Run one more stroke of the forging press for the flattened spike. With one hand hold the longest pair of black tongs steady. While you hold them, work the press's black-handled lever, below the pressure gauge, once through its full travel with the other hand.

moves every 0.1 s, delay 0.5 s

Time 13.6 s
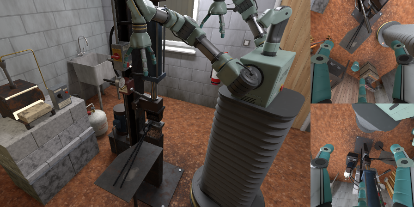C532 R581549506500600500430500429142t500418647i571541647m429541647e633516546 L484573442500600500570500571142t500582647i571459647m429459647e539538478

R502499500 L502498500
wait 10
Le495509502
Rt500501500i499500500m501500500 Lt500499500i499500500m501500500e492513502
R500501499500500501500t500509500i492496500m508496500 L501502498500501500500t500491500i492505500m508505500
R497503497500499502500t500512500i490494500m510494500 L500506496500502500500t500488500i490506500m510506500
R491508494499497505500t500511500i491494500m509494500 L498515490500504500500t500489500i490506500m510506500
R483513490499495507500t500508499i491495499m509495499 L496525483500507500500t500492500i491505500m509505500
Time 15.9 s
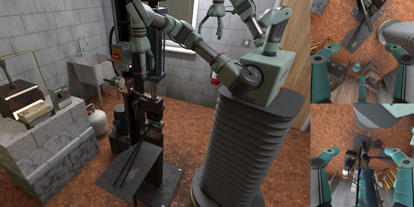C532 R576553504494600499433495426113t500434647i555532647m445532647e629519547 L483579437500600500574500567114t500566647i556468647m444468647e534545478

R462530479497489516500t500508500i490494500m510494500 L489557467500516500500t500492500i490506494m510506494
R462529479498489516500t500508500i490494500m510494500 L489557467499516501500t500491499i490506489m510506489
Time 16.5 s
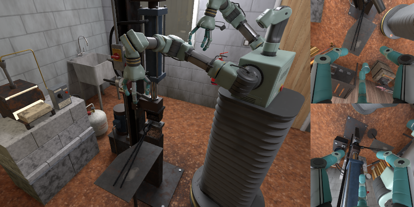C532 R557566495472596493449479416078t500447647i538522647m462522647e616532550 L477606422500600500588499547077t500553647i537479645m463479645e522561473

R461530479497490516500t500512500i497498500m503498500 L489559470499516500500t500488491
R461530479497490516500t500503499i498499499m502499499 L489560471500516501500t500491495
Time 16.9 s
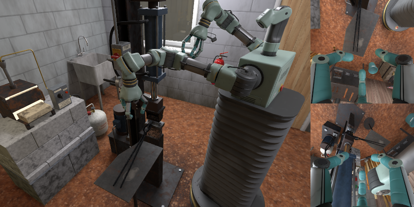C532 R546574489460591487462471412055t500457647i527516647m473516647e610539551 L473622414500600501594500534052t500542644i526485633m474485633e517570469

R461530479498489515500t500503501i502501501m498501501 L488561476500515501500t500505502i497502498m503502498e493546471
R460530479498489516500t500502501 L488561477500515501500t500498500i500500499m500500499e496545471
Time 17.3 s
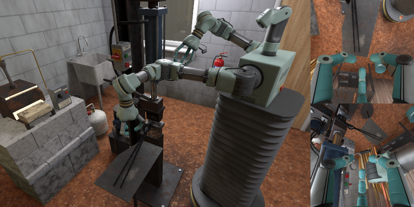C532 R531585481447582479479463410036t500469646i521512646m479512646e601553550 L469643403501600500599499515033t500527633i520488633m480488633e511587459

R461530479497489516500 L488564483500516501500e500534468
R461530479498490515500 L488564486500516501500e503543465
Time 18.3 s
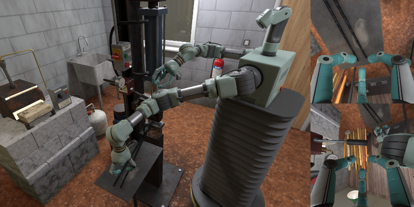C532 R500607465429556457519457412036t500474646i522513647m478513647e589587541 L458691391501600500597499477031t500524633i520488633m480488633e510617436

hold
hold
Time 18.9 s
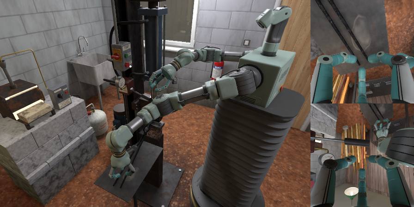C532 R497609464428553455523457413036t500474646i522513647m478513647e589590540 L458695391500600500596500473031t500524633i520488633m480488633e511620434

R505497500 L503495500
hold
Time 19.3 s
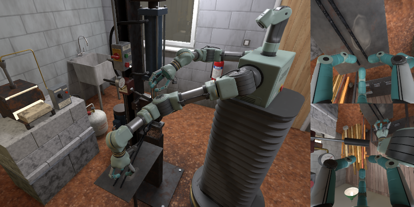C532 R497609464428553455523457412036t500474646i522513647m478513647e589590540 L458695391500600500596500473031t500524633i520488633m480488633e511620434

hold
R500500498t500504500i496497500m504497500 L502502500
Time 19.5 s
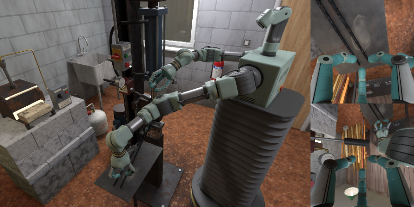C532 R497609464428553455523457412036t500474646i522513647m478513647e589590540 L458695391500600500596500473031t500524633i520488633m480488633e511620434

R497502496 L502507501
R493506493t500504501i495497500m505497500 L501516501
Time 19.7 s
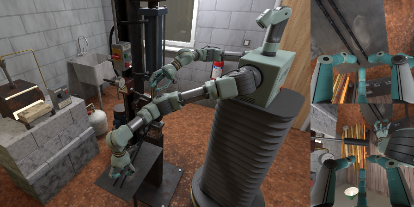C532 R498609464428553455523457412036t500474646i522513647m478513647e589590540 L458695391500600500596500473031t500524633i520488633m480488633e511619435

R489510490t500504501i495498500m505498500 L501523500
R488513489t500504500i495498500m505498500 L501527500499500500500
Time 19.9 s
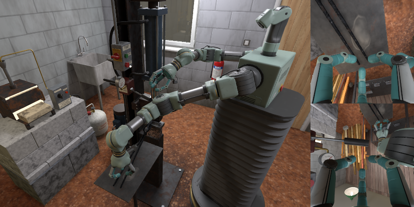C532 R498609464428553456523457412036t500474646i522513647m478513647e589590540 L458695391500600500596500473031t500524633i520488633m480488633e511619435

R488514489t500506500i495497500m505497500 L501527500
R491513491t500506500i495497500m505497500 L501524500
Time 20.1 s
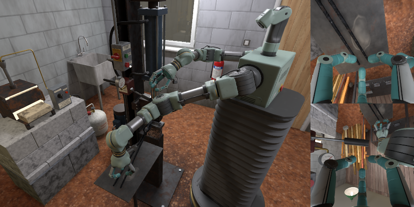C532 R497609463428553455523457412030t500477646i520511647m480511647e588590540 L458695391500600500596500473031t500524633i520488633m480488633e511620434

R493511494t500505500i495497500m505497500 L502520501
R496508496t500506500i495497500m505497500 L502515500
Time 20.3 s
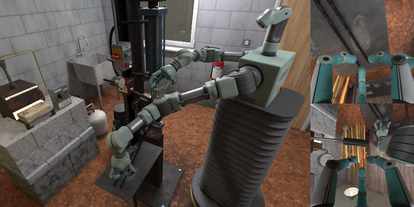C532 R496610463428553455523457412026t500478647i518510647m482510647e588590539 L458698391500600501596500473031t500524633i520488633m480488633e511621434

R498506498t500506500i495497500m505497500 L502510500
Rt500506500i495497500m505497500 L502505500
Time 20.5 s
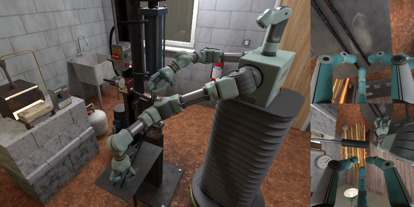C532 R493613460428553455523457412019t500482647i515509647m485509647e587592535 L458703391500600500596500473031t500524633i520488633m480488633e513624431

R501501499t500506500i495497500m505497500
Rt500504498i495497497m505497497
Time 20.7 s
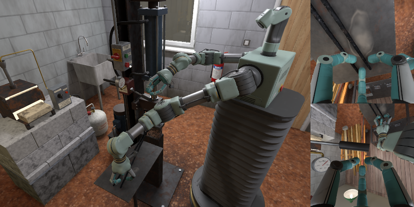C532 R492615459428553455523457412012t500486647i512507647m488507647e586594533 L458707391500600500596500473031t500524633i520488633m480488633e514626429

Rt500507497i491495495m509495495 L502501500
Rt500506497i493496496m507496496
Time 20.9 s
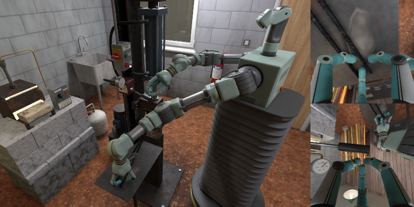C532 R491616459428553455523457412005t500489647i509505647m491505647e586595532 L458710391500600500596500473031t500524633i520488633m480488633e514628427

Rt500505498 Li501500501
Lt500499501m499500501
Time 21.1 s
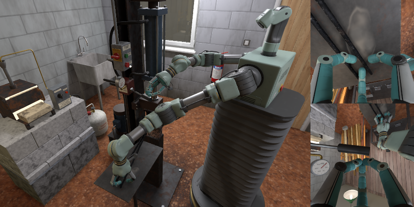C532 R491617459428553455523457412001t500492647i507504648m493504648e586595532 L458710391500600500596500473030t500523632i520488632m480488632e514628427

hold
R501499499
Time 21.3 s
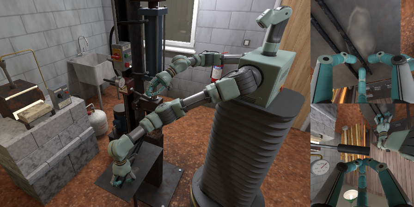C532 R491617459428553455523457412000t500493647i506504647m494504647e586595531 L458710391500600500596500473030t500523632i520488632m480488632e514628427

hold
hold
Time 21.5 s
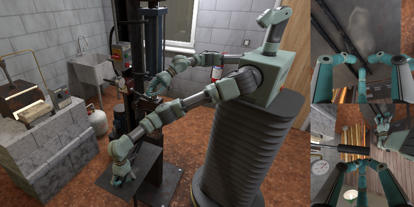C532 R491617459428553455523457412000t500493647i506504647m494504647e586595531 L458710391500600500596500473030t500523632i520488632m481488632e514628427

L502501500500501500500t500501501
hold
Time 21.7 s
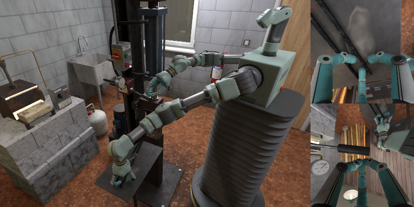C532 R491617459428553455523457412000t500493647i506504647m494504647e585595531 L458710391500600500596500473030t500523632i520489632m481488632e514628427

Lm498500501
Li501500502
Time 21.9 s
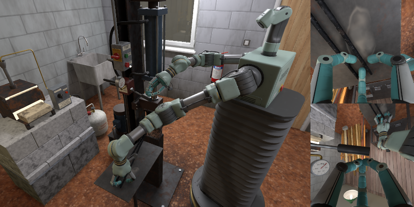C532 R491617458428553455523457412000t500493647i506504647m494504647e585595531 L458710391500600500596500473029t500522632i520489632m481488632e514628427

Rm506496497 Lt500501501
hold
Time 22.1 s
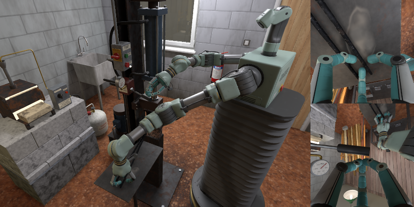C532 R491617458428553455523457412000t500493647i506504647m494504647e585595531 L457710391500600500596500473029t500522632i520489632m481489632e514628427

Ri494497497 L503501500t500492501i493504501m507504501
Lt500497499i496502498m504502498
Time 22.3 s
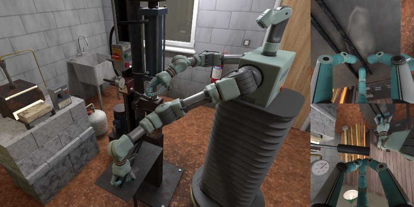C532 R491617458428553455523457412000t500493647i506504647m494504647e585595531 L457710391500600500596500473029t500522632i520489632m481489632e514628426

Lt500490494i486508491m514508491
Lt500484489i479512483m521512483
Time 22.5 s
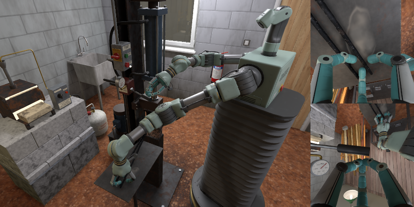C532 R491617458428553455523457412000t500493647i506504647m494504647e585595531 L457710391500600500596500473029t500523632i520489632m480489632e514628426

Lt500484490i480512483m520512483
Rt500504498 Lt500486493i485510488m515510488
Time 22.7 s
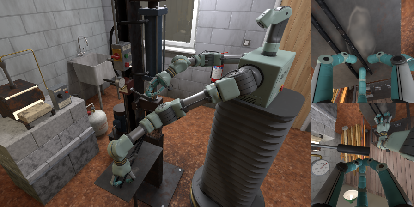C532 R491617458428553455523457412000t500493647i506504647m494504648e585595531 L457710391500600500596500473029t500523632i520489632m480489632e514628426

Lt500486492i485511487
Rm506497497 Lm514511487
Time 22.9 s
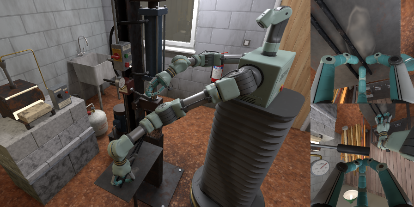C532 R490617458428553455523457412000t500493647i506504647m494504648e585595531 L458710391500600500596500473016t500517630i513492630m486492630e514628426

hold
hold
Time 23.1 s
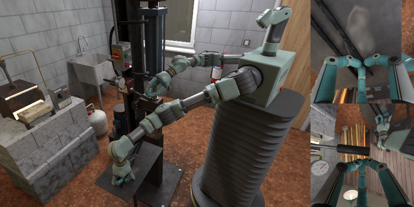C532 R490617458428553455523457412000t500493647i506504647m494504648e585595531 L458711391500600500596500473006t500513628i508494627m492494627e514628427

hold
L502497501t500488492i487510486m513510487
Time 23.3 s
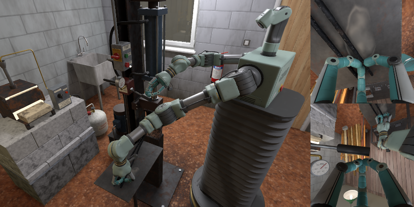C532 R490617458428553455523457412000t500493647i506504647m494504648e585595531 L458711391500600500596500473005t500512629i506494628m494493628e514628427

L502496501t500489493i488510487m512510488
Li488510488
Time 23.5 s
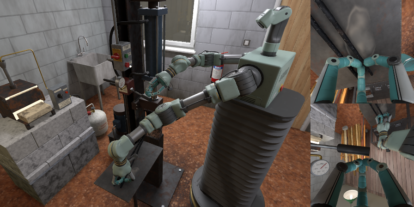C532 R490617458428553455523457412000t500493647i506504647m494504648e585595531 L458711391500600500596500473004t500512629i506494629m494493628e514628427

L502495500i489510488
L502496500i489509488m511509489
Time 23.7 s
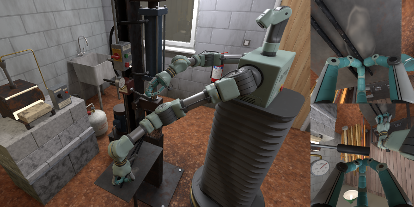C532 R490617458428553455523457412000t500493647i506504647m494504648e585595531 L458711391500600500596500473004t500512629i506494629m494493628e514628427

Rm505497497
hold
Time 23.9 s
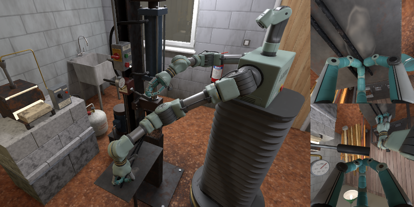C532 R490617458428553455523457412000t500493647i506504647m494504648e585595531 L458711391500600500596500473004t500512629i506494629m494493628e514628427

hold
R502503500i495497497 Lt500490494i490509489
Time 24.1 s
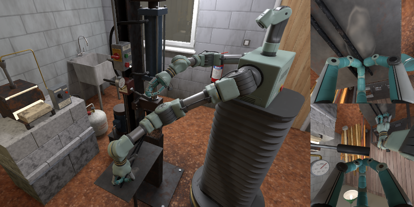C532 R490617458428553455523457412000t500493647i506504647m494504648e585595531 L458710391500600500596500472004t500512629i506494629m494493628e514628427

R503508500
R505516499
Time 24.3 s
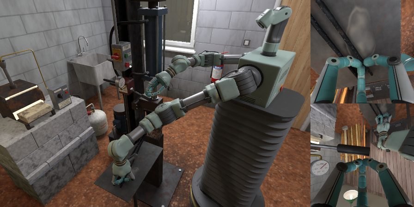C532 R490617458428553455523457412000t500493647i506504647m494504648e586595531 L458710391500600500596500472004t500512629i506494629m494493628e514628427

R506521498
R507526498
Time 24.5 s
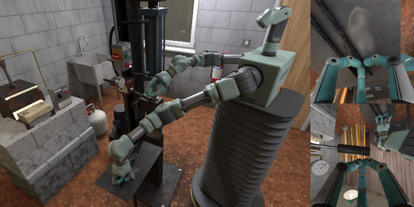C532 R490617458428553455523457412000t500493647i506504647m494504647e586595531 L458710391500600500596500472004t500512629i506494629m494493628e514628427

R507529498
R506530498
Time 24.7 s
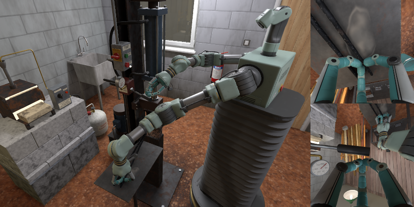C532 R490618458428553455523457412000t500493647i506504647m494504647e586596531 L458710391500600500596500473004t500512629i506494629m494493628e514628427

R505531498t500514492i483489488m518489487
R504529499t500524484i470482474m530482473e502517495
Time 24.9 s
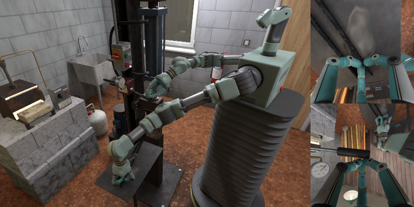C532 R491621458428553455523457412000t500493647i506504647m493504648e586598531 L458710391500600500596500473004t500512629i506494629m494493628e514628427

R503527499t500528478i465478464m535479464
R503524499
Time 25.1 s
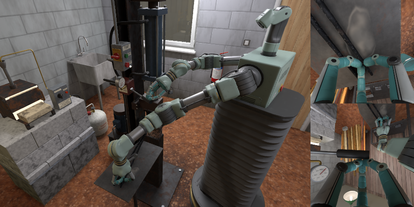C532 R491625458427552455523458412000t500493647i506504647m493504648e586601531 L458710391500600500596500473004t500512629i506494629m494493628e514628427

R502522500t500526480i465478465m535478465
R502520500t500525481
